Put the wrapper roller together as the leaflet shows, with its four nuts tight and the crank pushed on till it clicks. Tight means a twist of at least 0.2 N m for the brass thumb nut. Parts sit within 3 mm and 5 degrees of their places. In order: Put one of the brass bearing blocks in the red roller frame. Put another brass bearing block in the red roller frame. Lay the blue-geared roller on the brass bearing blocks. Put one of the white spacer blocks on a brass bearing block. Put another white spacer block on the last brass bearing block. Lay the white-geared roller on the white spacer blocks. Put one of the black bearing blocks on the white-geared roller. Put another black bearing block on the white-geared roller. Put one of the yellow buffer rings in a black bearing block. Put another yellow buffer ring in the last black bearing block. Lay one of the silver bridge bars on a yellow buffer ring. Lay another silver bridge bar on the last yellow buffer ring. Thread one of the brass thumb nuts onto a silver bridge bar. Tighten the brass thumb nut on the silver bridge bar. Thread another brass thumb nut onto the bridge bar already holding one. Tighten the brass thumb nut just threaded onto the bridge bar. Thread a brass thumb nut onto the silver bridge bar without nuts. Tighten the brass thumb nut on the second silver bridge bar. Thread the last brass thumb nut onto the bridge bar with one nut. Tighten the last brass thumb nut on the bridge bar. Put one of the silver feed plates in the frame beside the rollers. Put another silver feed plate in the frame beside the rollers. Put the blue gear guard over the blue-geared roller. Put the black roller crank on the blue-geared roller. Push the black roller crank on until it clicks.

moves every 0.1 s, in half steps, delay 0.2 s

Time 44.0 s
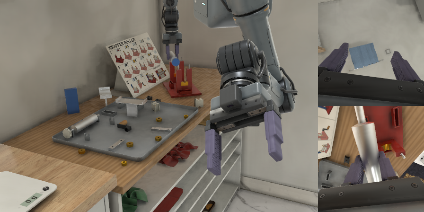C520 R514616733500600500599500515035e548485702 L528574379489554416581456461094e574588494

R526518542
R516534524502498498500
R504534509
R500526502
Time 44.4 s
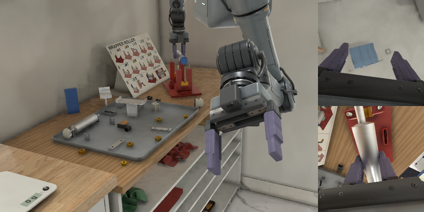C520 R520620741500600500598500518035e545489703 L529574379489554416581456461094e574588494

R500512500500500500500
hold
R502496502
hold
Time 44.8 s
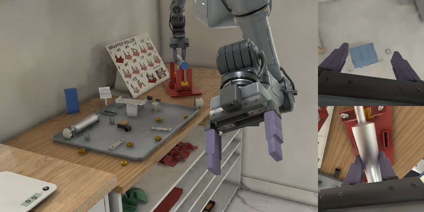C520 R520624741500600500598500518035e543492704 L528574379489554416581456461094e574588494

hold
hold
R500506502
R500518502
R500534500
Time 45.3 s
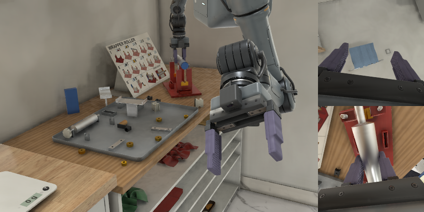C520 R520624741500600501598500518035e543492704 L529574379489554416581456461094e574588494

R500550500
R500560500
R500560500500498500500
R500548500
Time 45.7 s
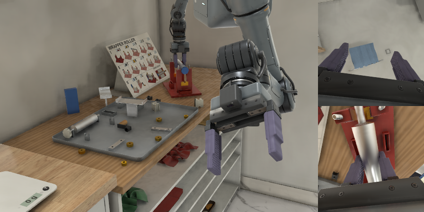C520 R520636741500600500598500518035e537500705 L529574379489554416581456461094e574588494

R502536502500500500500
R502522502
R500512502
R500504502
